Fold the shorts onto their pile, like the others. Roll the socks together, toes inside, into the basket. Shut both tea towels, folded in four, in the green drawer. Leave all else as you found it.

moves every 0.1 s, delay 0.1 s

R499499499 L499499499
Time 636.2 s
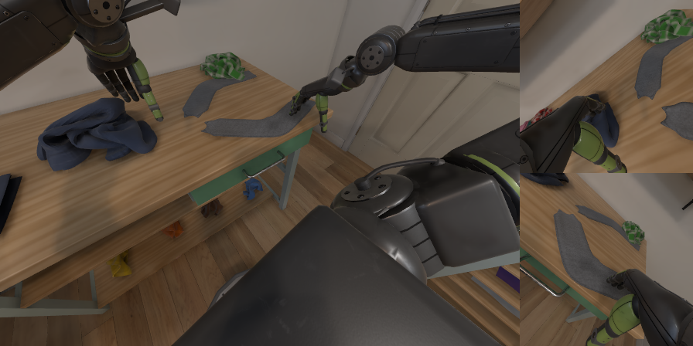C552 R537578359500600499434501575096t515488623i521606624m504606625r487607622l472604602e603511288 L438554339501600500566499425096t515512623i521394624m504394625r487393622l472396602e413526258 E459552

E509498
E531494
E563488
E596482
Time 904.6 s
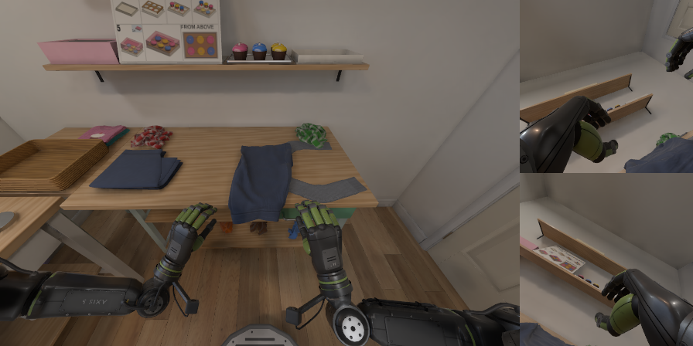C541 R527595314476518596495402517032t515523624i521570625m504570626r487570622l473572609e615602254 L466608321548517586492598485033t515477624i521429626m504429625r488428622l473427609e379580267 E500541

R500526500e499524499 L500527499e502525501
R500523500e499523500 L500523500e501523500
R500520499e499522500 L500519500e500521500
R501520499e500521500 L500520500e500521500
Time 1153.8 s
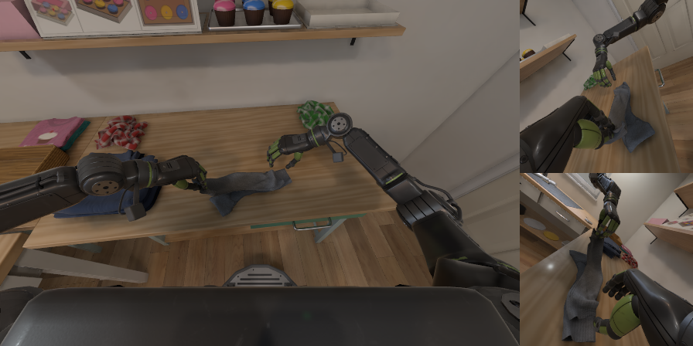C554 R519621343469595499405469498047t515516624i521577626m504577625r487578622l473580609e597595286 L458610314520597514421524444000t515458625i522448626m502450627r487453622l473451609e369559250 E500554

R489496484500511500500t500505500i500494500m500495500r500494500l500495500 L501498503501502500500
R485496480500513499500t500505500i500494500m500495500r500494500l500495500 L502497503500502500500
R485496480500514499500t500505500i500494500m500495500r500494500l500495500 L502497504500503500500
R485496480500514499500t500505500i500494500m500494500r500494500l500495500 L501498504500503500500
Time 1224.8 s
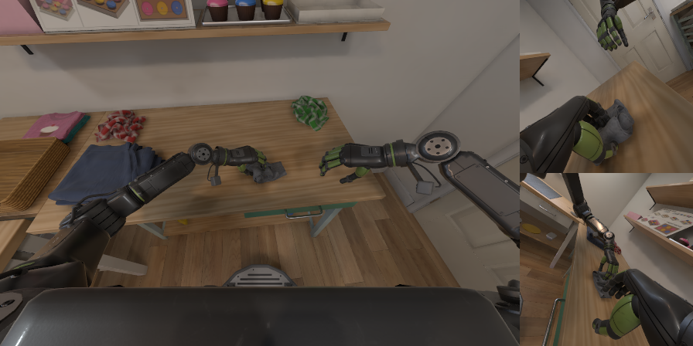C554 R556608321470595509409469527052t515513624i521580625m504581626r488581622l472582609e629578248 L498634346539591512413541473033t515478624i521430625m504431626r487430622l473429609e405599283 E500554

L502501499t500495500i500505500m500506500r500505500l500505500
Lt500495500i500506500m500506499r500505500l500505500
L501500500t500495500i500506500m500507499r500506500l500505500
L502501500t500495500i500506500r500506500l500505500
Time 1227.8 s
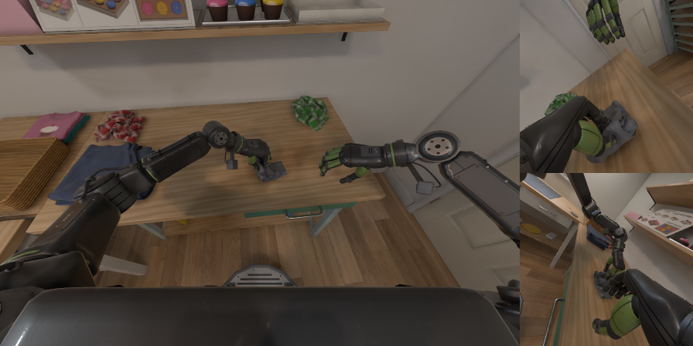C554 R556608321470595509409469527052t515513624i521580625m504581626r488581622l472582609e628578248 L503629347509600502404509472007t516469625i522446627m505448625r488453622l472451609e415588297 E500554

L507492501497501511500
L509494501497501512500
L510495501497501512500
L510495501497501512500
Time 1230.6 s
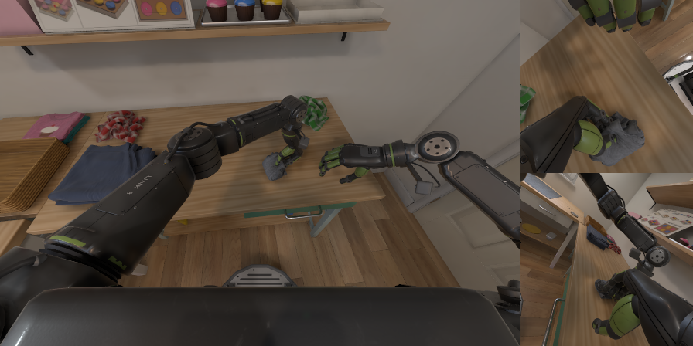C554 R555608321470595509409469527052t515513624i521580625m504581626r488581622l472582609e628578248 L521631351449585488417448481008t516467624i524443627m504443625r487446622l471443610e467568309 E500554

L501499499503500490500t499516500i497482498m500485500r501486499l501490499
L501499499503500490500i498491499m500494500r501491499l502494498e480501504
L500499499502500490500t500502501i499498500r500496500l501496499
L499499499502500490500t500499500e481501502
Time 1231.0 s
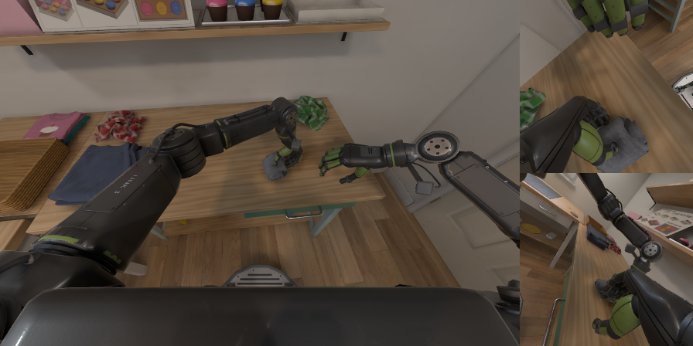C554 R555608321470595509409469527052t515513624i521580625m504581626r488581622l472582609e628578248 L522631351464593492410463479041t515482624i521425625m504426625r488426621l472425609e455570311 E500554

L500499499502500490500t500498500
L500499500502500490500
L501500499502500490500
L501499499503500490500
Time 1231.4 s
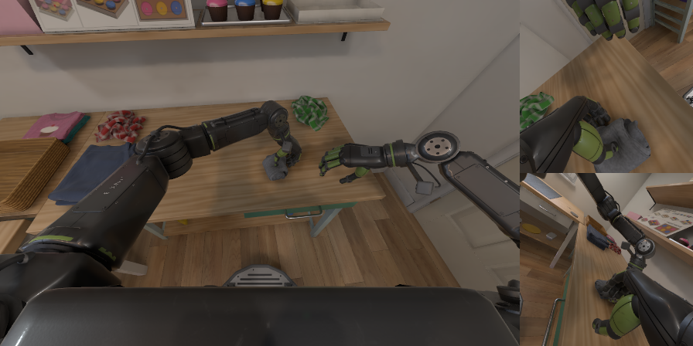C554 R555608321470595509409469527052t515513624i521580625m504581626r488581622l472582609e628578248 L524631351478597495405478478039t515480624i521426625m504426625r487426622l472424609e448573311 E500554

L500499499502500491500
L499499499501500495500
hold
hold
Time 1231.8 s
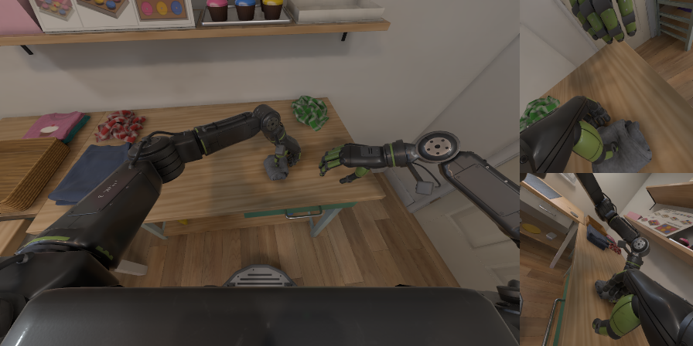C554 R556608321470595509409469527052t515513624i521580625m504581626r488581622l472582609e628578248 L525631351486599497404486478039t515480624i521426625m504426625r487426622l472424609e444575310 E500554

Lt500499500
hold
L499498499500500499500t500506500i500494500m500494500r500493500l500493500
L498492499501500497500t500513500i500490500m500489500r500489500l500489500
L497486499501500496500t500513500
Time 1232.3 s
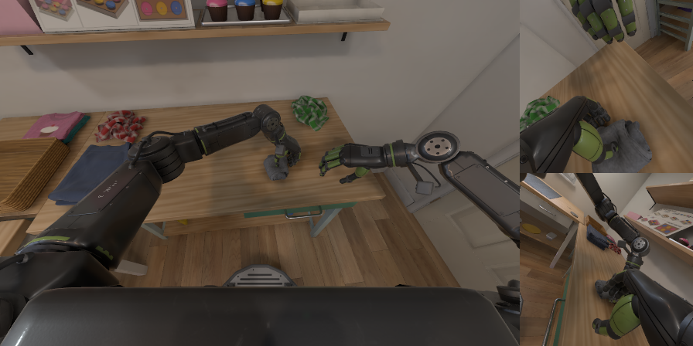C554 R555608321470595509409469527052t515513624i521580625m504581626r488581622l472582609e628578248 L524631351486599497404486478042t515481624i521425625m504425625r487424622l472422609e444575310 E500554

L496483499501500495500t500510500
L495482498501499494500t500501500
L491484497502499491500t500498500
L486486497503499487500t500497500
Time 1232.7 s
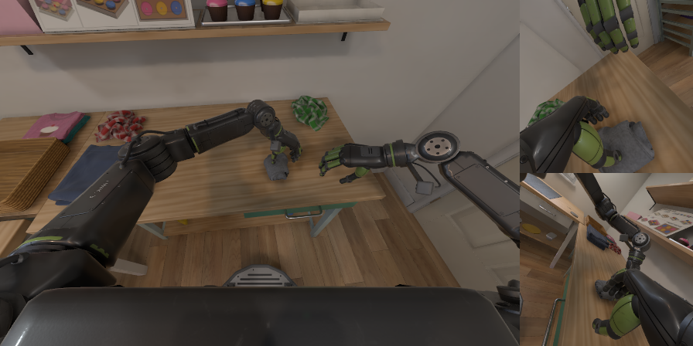C554 R555608321470595509409469527052t515513624i521580625m504581626r488581622l472582609e628578248 L524625351494600498403493477063t515494624i521416625m504415625r487415622l472413609e438574310 E500554

L483486497504499484500
L483487496504499484500e466512487
L484492496504499485500e470512486
L485497495503499486500
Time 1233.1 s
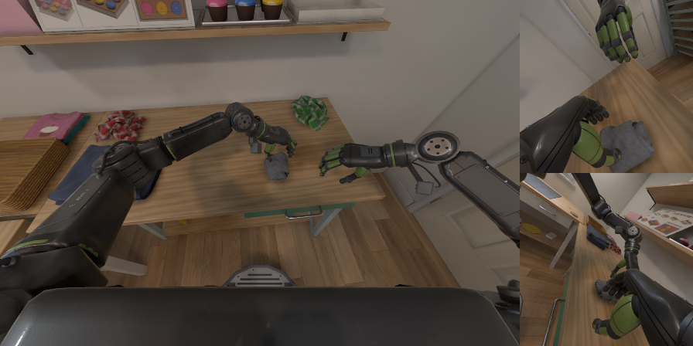C554 R556608321470595509409469527052t515513624i521580625m504581626r488581622l472582609e628578248 L518619351515599504404516476061t515491624i521416625m504415625r487415622l472413609e424579305 E500554

L484500495503499486500
L485500496503499488500
L490500498502499493500
L496499499501500497500
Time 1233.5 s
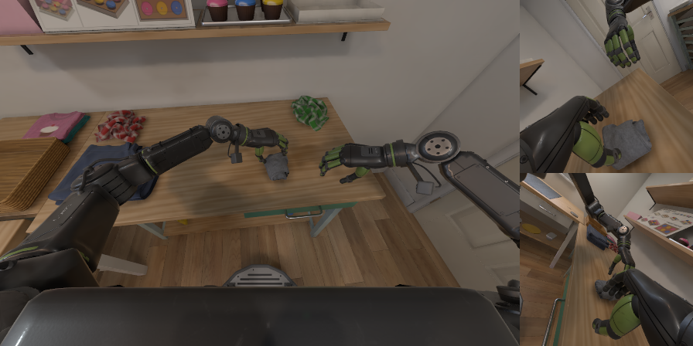C554 R556608321470595509409469527052t515513624i521580625m504581626r488581622l472582609e628578248 L513618349534594509410535475061t515491624i521416625m504415625r487415622l472413609e413586298 E500554

hold
hold
hold
hold
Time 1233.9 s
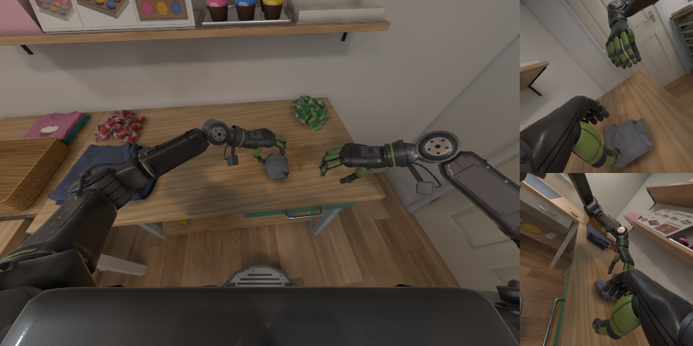C554 R556608321470595509409469527052t515513624i521580625m504581626r488581622l472582609e628578248 L512618350537593510411538475061t515491624i521416625m504415625r487415622l472413609e412587297 E500554

L498504498t500497500i500501500r500501500l500501500
L498510498500501499500t500491500i500504500m500502500
L497512498t500496500i500502500m500501500
L497511498501501498500t500501500i500499500m500501501
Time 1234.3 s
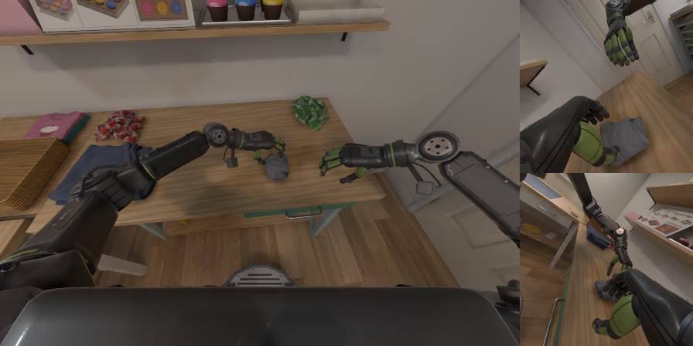C554 R556608321470595509409469527052t515513624i521580625m504581626r488581622l472582609e628578248 L512621349537592509411538476054t515486624i521419625m504416625r487416622l472414609e412588296 E500554

L497511499
L497512498500501499500t500503500m500501500
L499511498
L500511499
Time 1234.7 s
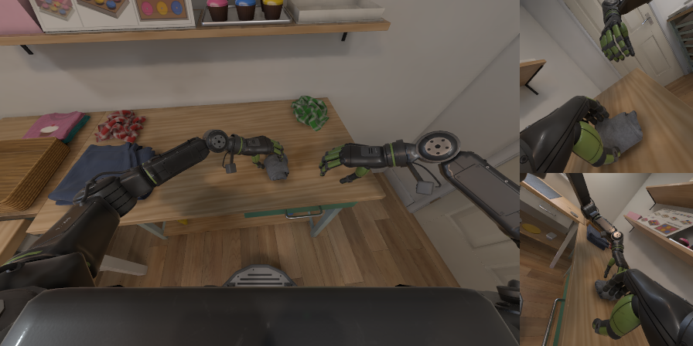C554 R556608321470595509409469527052t515513624i521580625m504581626r488581622l472582609e628578248 L511627349539592509411540477057t515489624i521417625m504417625r487416622l472414609e412591294 E500554

L500510499
L500510499
L500511499
L500509499
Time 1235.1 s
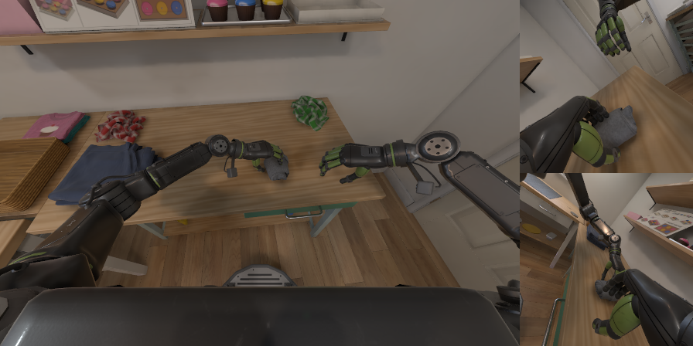C554 R556608321470595509409469527052t515513624i521580625m504581626r488581622l472582609e628578248 L511632349539592509411540477057t515489624i521417625m504417625r487416622l472414609e414594293 E500554

L499505499
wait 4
Li500501500
L499500499
Li501501500
hold
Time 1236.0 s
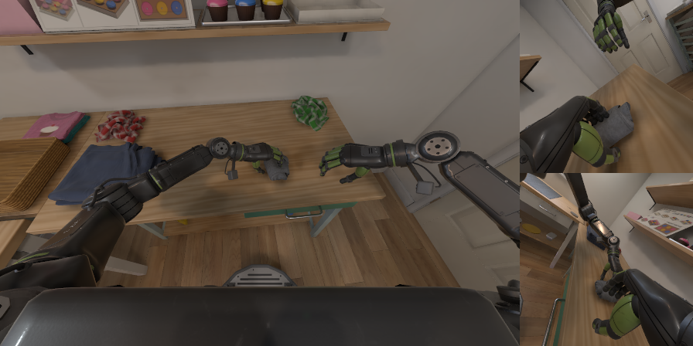C554 R556608321470595509409469527052t515513624i521580625m504581626r488581622l472582609e628578248 L511634349539592509411540477057t515489624i521417625m504417625r487416622l472414609e414595292 E500554

hold
Lt500498500i500503500m500502500r500502500l500502500
L500500499t500495500i500505500m500505500r500505500l500505500
L501500499i500505500r500505500l500505500
L502500500t500496500i500505500m500505500r500505500l500505500
L502500500t500496500i500505500m500505500r500505500l500505500
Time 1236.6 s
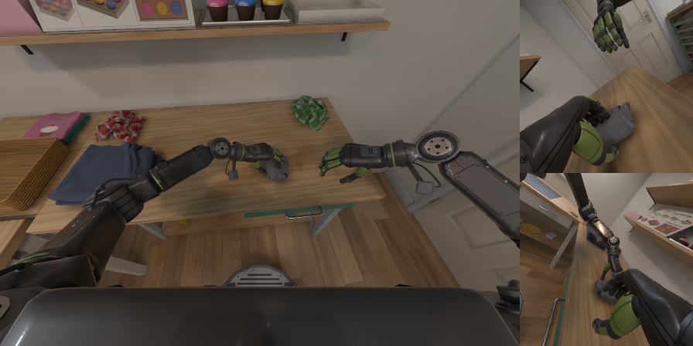C554 R556608321470595509409469527052t515513624i521580625m504581626r488581622l472582609e628578248 L512634349539592509411540477048t515485624i521421625m504421625r488421622l472420609e415595292 E500554

L502499499t500496500i500505500m500505500r500505500l500505500
L502500499t500496500i500505500m500505500r500505500l500505500
L502500500t500496500i500505500m500505500r500505500l500505500
L501501500t500496500i500506500m500505500r500505500l500505500
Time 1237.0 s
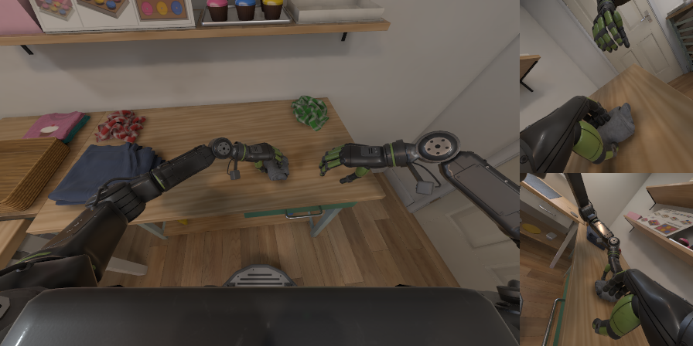C554 R556608321470595509409469527052t515513624i521580625m504581626r488581622l472582609e628578248 L513635350539592509411540477037t515480624i521427626m504428625r488428622l472427609e416596293 E500554

L501500499t500496500i500506500m500505500r500505500l500505500
L501501499t500496500i500506500m500505500r500505500l500505500
L502501499t500495500i500507500m500505500r500505500l500505500
L502501500t500495500i500507500m500505500r500505500l500505500
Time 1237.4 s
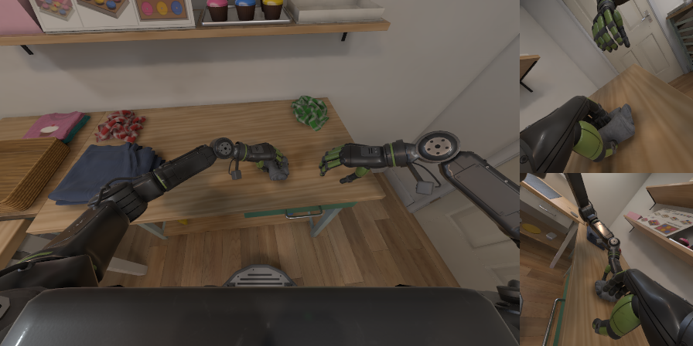C554 R556608321470595509409469527052t515513624i521580625m504581626r488581622l472582609e628578248 L514635350539591510411540478028t515476625i521433626m504433625r488434622l472433609e417596293 E500554

L501501500t500494500i500508499m500505500r500505500l500505500
L501501499500500500500t500494500i500509499m500506500r500506500l500505500
L501502499t500493499i500507499m500506499r500506500l500505500
L502502499t500497499i500503499m500506499r500506500l500505500
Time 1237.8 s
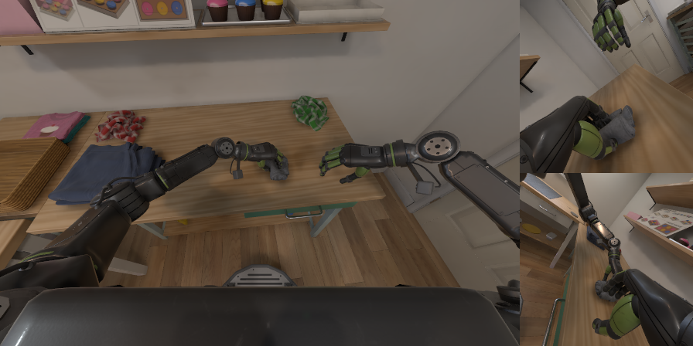C554 R556608321470595509409469527052t515513624i521580625m504581626r488581622l472582609e628578248 L515634350540591510412541477022t515474625i522437627m504437626r487440622l472439609e418596294 E500554

Lm500506499r500506499l500505500
L500501499m500506500r500507499l500506500
Lt500495499i499503499m501501499r500504499
Lt501481495i499510497m501504497r500501500l500499500
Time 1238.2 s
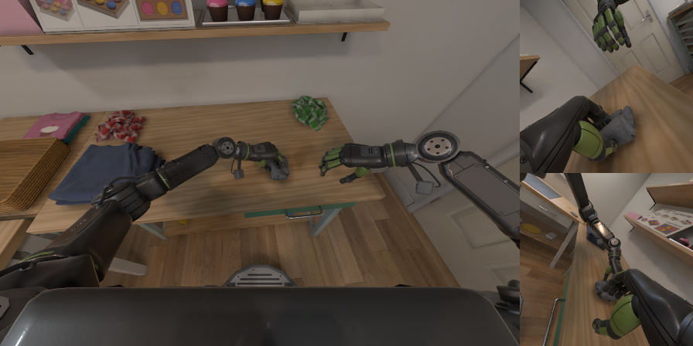C554 R556608321470595509409469527052t515513624i521580625m504581626r488581622l472582609e628578248 L516634350540591510412541477021t516475625i522438626m503440626r487446622l472446609e418596294 E500554

L499501498t502469490i499516494m501508496
Lt503464485i499520492m500510495l500498500
L499501499t503469486m500510496
Lt503470487m501511496r501503499l500501500
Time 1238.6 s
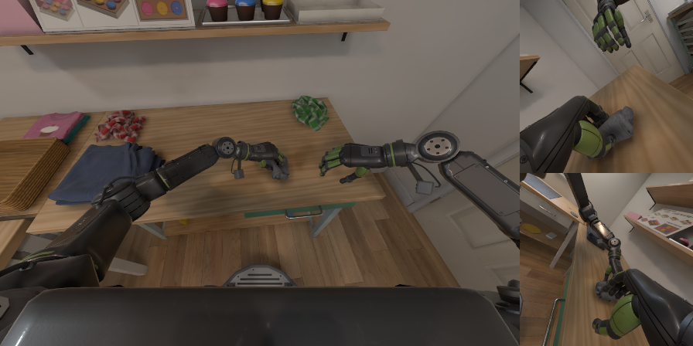C554 R556608321470595509409469527052t515513624i521580625m504581626r488581622l472582609e628578248 L516634350539591510411541478012t516466623i521438626m503440625r487444623l472444609e418596294 E500554

Li499521492m501511496
Lt503470487i499522492r501504499l500502500
Lt503469486m500512495
Lr500505499
Li496522491m501512495l500501500
Lt503468486m501512495r501507497
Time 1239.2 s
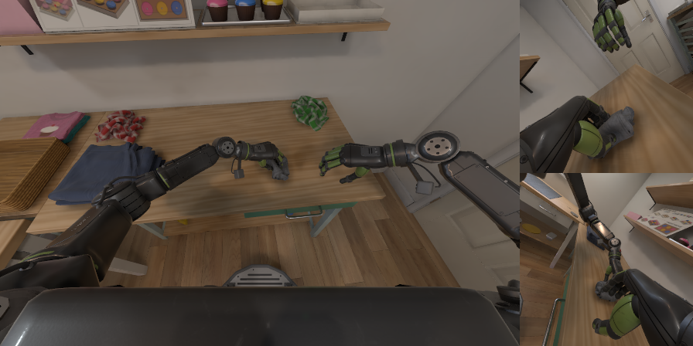C554 R556608321470595509409469527052t515513624i521580625m504581626r488581622l472582609e628578248 L516634350540591510412541477011t517467624i523439626m503441626r487445623l472446609e418596294 E500554

Lr501508497
Li500523491m501512495l500501500
hold
Lt503467485m501512495
Li499523491r501506497l500501500
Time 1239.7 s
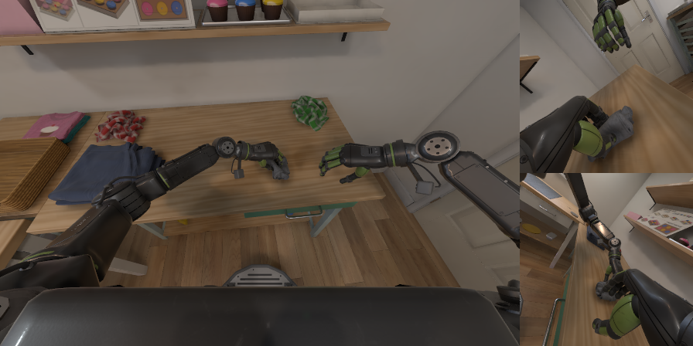C554 R556608321470595509409469527052t515513624i521580625m504581626r488581622l472582609e628578248 L516634350540591510411541478011t517467624i521439626m504442626r487448622l472448609e418596294 E500554

L499497499500500500500
L498488498500499500500i500524491m501512495
L497480498500498500500m501512495
L497474498500497500500t503466485i504523491l500501500
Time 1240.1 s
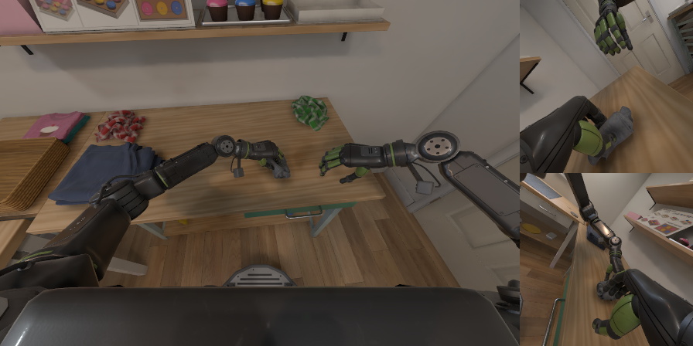C554 R556608321470595509409469527052t515513624i521580625m504581626r488581622l472582609e628578248 L516631350539591510412541477009t517466624i516441626m504444626r487450621l472449609e417595294 E500554

L496472498500497500500i504523491m501512495
L492473499500495500500i504523491l500501500
L488475500500493500500t502465484i503524490l500501500
L487475499500492500500m501512494r501503499l500502500
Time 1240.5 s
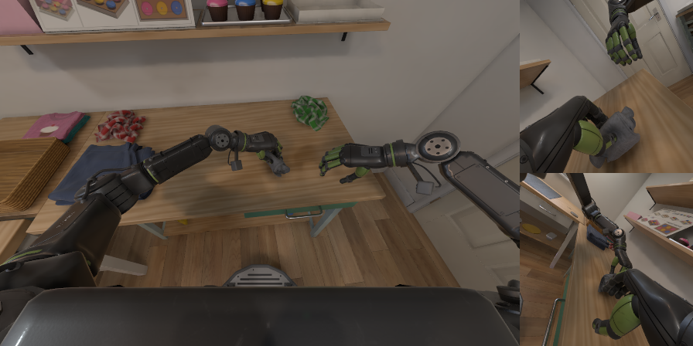C554 R556608321470595509409469527052t515513624i521580625m504581626r488581622l472582609e628578248 L513619350538592513413540470009t519467625i521441627m503445626r487451621l472450610e411589295 E500554

L487475499500492500500t501464483i499524490
L487476499500492499500
L486477499500492499500
L481483499500491500500i500525490e485491495
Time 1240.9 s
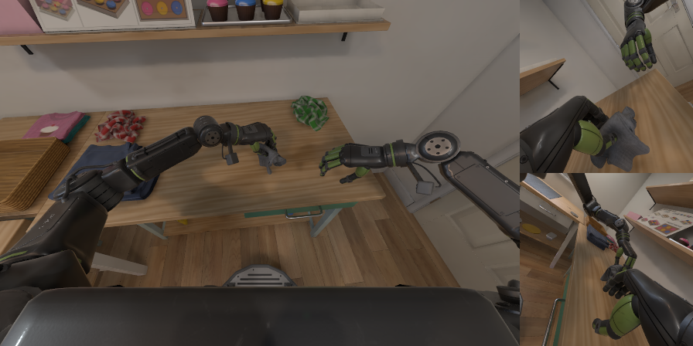C554 R556608321470595509409469527052t515513624i521580625m504581626r488581622l472582609e628578248 L508610350537591517417541461008t518467625i519441627m502446626r488451621l472451610e407586294 E500554

L477487500500490500500m502512494
L476490500500489500500t502463483
L476490499500489500500
L476490499500490500500
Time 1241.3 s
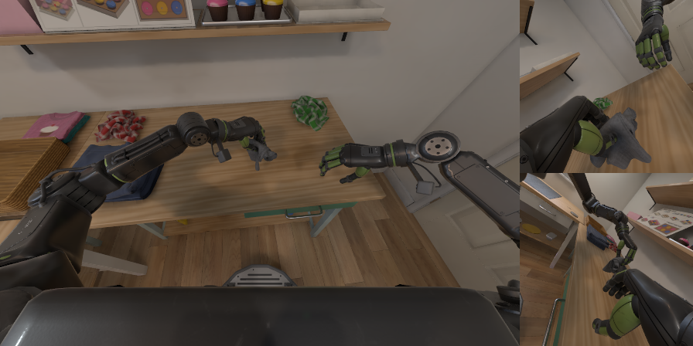C554 R556608321470595509409469527052t515513624i521580625m504581626r488581622l472582609e629578248 L499605351534591523424541449008t518467625i520442627m502446626r488451621l472451610e400583291 E500554

L476490499500490500500
L476490500500489500500
L476490500500489500500
L476490500500489500500
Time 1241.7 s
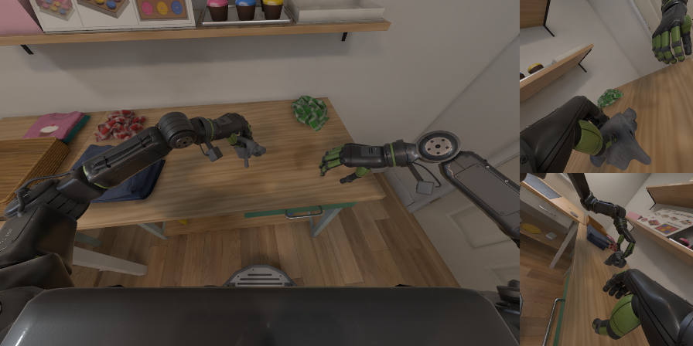C554 R556608321470595509409469527052t515513624i521580625m504581626r488581622l472582609e629578248 L488601351530591528433541438008t518467625i520442627m502446626r488451621l472451610e394582286 E500554

L475491500500489500500
L471493499500489500500
L467495500500488500500
L465496500500487500500
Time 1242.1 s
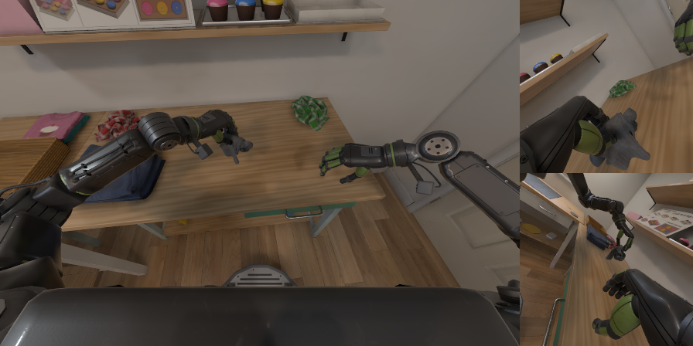C554 R556608321470595509409469527052t515513624i521580625m504581626r488581622l472582609e629578248 L476597352525591532444541428008t517467625i521442627m502446626r488451621l472451609e389581280 E500554

L465497500500487500500
L465496500500487500500r501503499
L465496501500487500500
L465496501500487500500
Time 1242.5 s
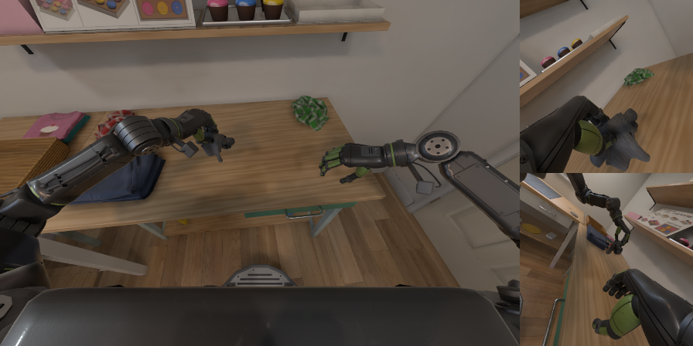C554 R556608321470595509409469527052t515513624i521580625m504581626r488581622l472582609e629578248 L461596353518591536459541418008t517468625i521442627m502446626r488451621l472451610e382579273 E500554

L468497500500488500500e488490485
L480498499500493500500
hold
hold
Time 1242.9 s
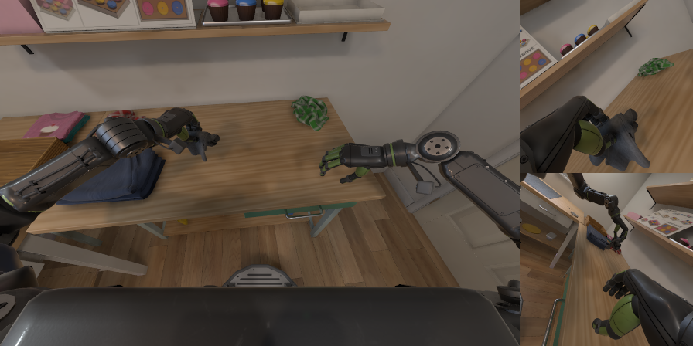C554 R556607321470595509409469527052t515513624i521580625m504581626r488581622l472582609e629578248 L450595353514591538470541414008t516468625i521442627m502446626r488451622l472451610e378576267 E500554

hold
hold
hold
L500499499
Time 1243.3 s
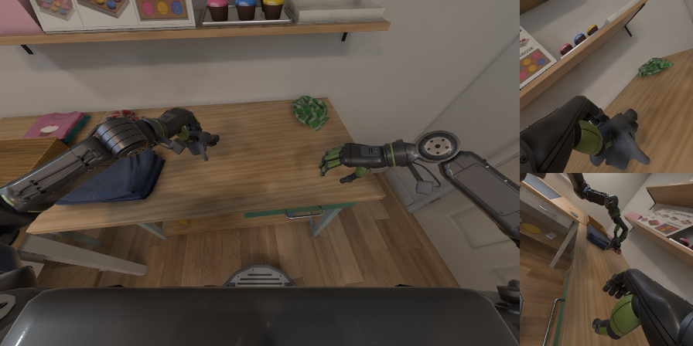C554 R556608321470595509409469527052t515513624i521580625m504581626r488581622l472582609e629578248 L451596353513591538470540414008t516468625i521442627m502446626r488451622l472451610e378576267 E500554

hold
hold
hold
hold
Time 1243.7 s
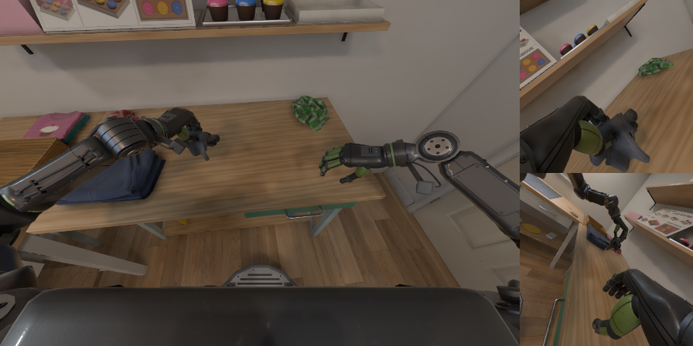C554 R556608321470595509409469527052t515513624i521580625m504581626r488581622l472582609e629578248 L451596353513591538470540414008t516468625i521442627m502446626r488451622l472451610e378576267 E500554

hold
hold
hold
B500501501
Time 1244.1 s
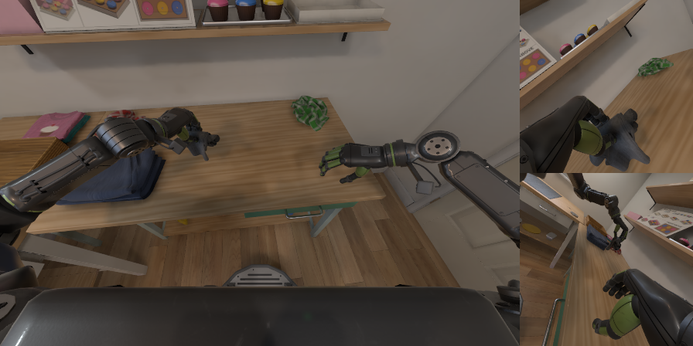C554 R556608321470595509409469527052t515513624i521580625m504581626r488581622l472582609e629578248 L451596353513591538470541414008t516468625i521442627m502446626r488451622l472451610e378576267 E500554

B502508505
L500499499 B504518511
B506530518
B508541525
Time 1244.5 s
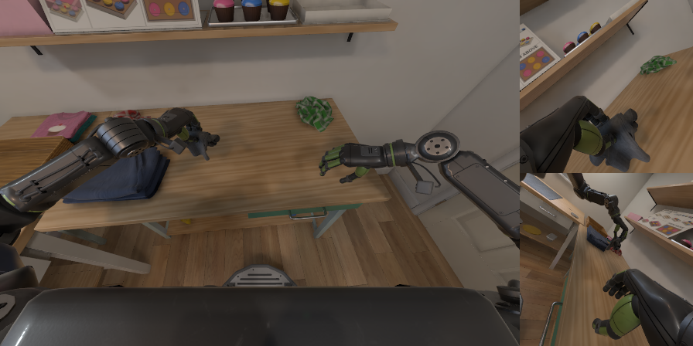C554 R555608321470595509409469527052t515513624i521580625m504581626r488581622l472582609e628578248 L450595353513591538470540414008t516468625i521442627m502446626r488451622l472451610e377576268 E500554

B510550531
B511556535
B512559537
B512561538
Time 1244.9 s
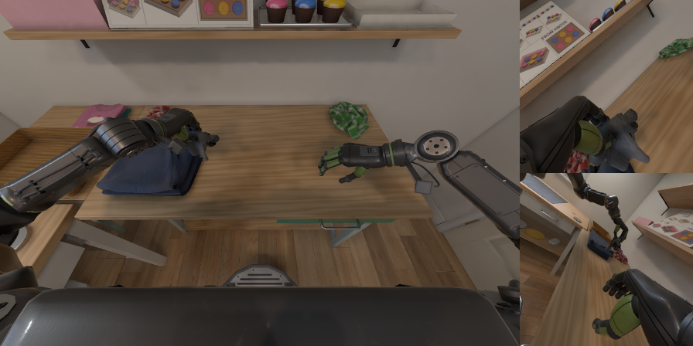C554 R555607321470595509409469527052t515513624i521580625m504581626r488581622l472582609e632578246 L450596353513591538470540413008t516468625i521442627m502446626r488451622l472451610e381575267 E500554

B511560538
B511557536
B510552533
B509546528
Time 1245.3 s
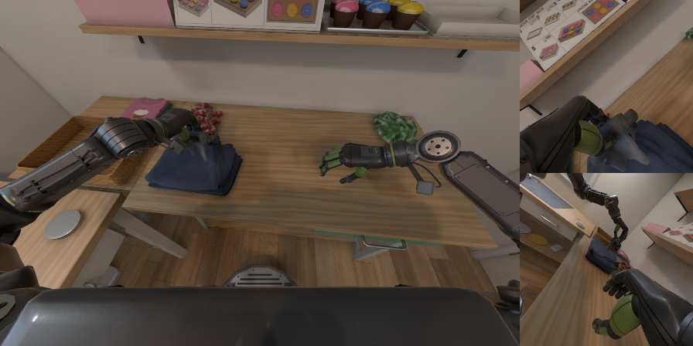C554 R556607321471595509409469527052t515513624i521580625m504581626r488581622l472582609e633578245 L451596353514591538470541414008t516468625i521442627m502446626r488451622l472451610e382576267 E500554

B507536523
B506526516
B503514509
hold
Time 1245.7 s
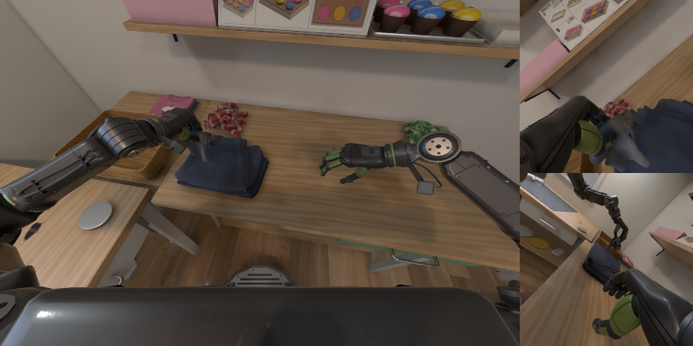C554 R557607321471595509409470527052t515513624i521580625m504581626r488581622l472582609e632578247 L452596353514591538470541414008t516468625i521442627m502446626r488451622l472451609e381576267 E500554

hold
hold
L498499499500499500500
hold
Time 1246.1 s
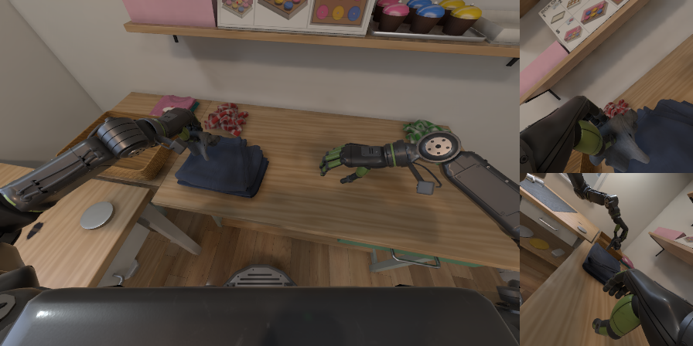C554 R556608321470595509409469527052t515513624i521580625m504581626r488581622l472582609e628578248 L451595353513591538470540413008t516468625i521442627m502446626r488451622l472451610e377576267 E500554

hold
hold
hold
hold
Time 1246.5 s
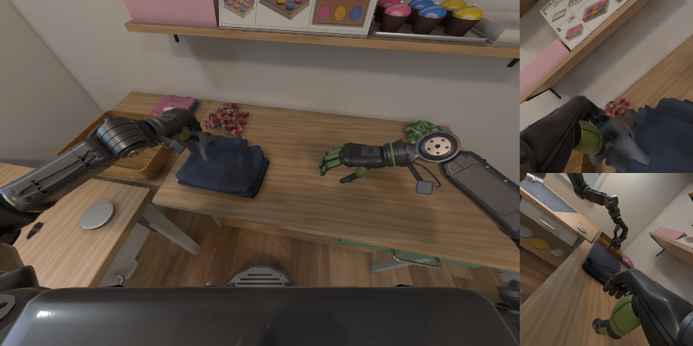C554 R556607321470595509409469527052t515513624i521580625m504581626r488581622l472582609e629578248 L451596353513591538471540413008t516468625i521442627m502446626r488451622l472451609e378576267 E500554

E503499
E520494
E549486
E578477
